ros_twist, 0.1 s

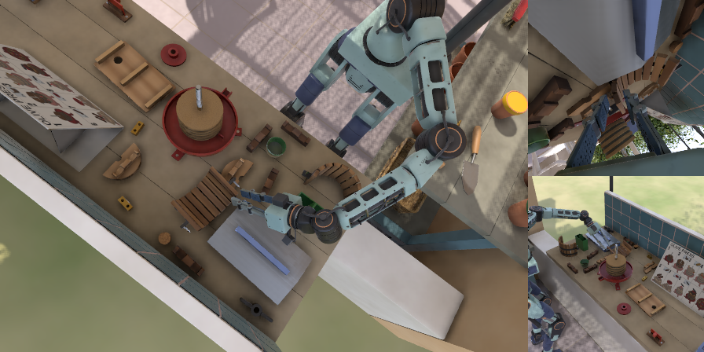R 651 4 80, 21 -75 -63, 93 -4 36, 32. Base. Camera 840 61 1019, -29 -6 -96, -67 73 16

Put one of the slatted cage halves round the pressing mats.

twist: {linear: {x: 0.020, y: -0.064, z: -0.056}, angular: {x: 0.01, y: 0.09, z: -0.01}}
gripper: {position: 0.032}
cmd_vel: {linear: {x: 0.000, y: 0.000}, angular: {z: 0.00}}
